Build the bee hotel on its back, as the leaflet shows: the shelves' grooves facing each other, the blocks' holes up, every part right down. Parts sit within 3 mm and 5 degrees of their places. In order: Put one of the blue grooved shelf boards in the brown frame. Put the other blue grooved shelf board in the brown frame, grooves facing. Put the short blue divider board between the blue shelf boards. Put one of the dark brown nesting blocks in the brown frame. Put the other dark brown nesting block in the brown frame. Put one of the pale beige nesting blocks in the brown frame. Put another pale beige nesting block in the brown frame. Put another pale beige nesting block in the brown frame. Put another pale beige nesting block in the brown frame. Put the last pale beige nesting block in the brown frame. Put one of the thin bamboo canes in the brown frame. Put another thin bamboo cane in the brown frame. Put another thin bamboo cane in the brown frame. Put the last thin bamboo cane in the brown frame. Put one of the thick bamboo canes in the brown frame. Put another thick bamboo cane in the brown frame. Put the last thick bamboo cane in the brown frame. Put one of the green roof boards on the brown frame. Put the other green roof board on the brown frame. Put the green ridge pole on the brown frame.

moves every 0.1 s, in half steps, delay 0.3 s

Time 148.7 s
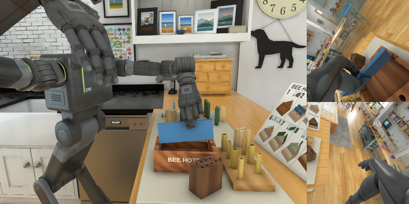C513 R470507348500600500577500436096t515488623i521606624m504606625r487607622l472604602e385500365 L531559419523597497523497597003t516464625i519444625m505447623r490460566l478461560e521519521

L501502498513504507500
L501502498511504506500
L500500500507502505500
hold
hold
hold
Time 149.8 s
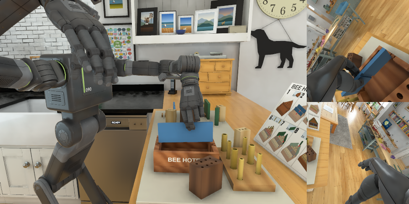C513 R470507348500600500577500436096t515488623i521606624m504606625r487607622l472604602e385500365 L531560419519598505526490596003t516464625i519444625m505447623r490460566l478461560e519518515

L499510504
L496508505
L496506505
L497506503501500503500
L499508502
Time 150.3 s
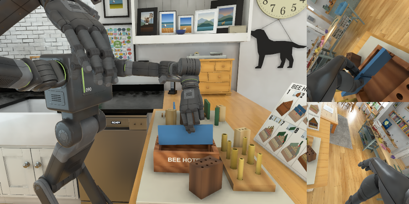C513 R470507348500600500577500436096t515488623i521606624m504606625r487607622l472604602e385500365 L531563419519598505527490596003t516464625i519444625m505447623r490460566l478461560e519520515

L501508503501500504500
L501510503
L501508503
L499510502499500502500
L501510504
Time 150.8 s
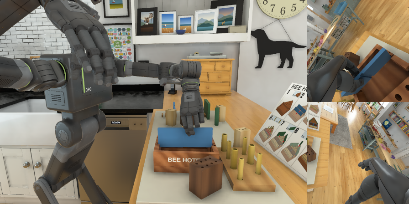C513 R470507348500600500577500436096t515488623i521606624m504606625r487607622l472604602e385500365 L531565419516598506527490596003t516464625i519444625m505447623r490460566l478461560e519521515

L499510504
L499510504
L499510502
L499510502
L499510502
